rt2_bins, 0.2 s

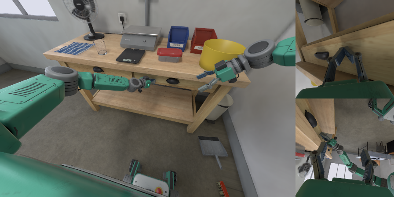R 554 -138 370, 0 67 -74, -100 0 0, 88. L 729 122 201, 80 -50 -34, 53 85 0, 0. Base. Head 14 49. Camera 116 20 692, 64 16 -75, 25 -97 0

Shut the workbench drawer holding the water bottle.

0 128 128 128 128 128 128 62 128 128 128 128 128 128 255 128 128 128 128 128
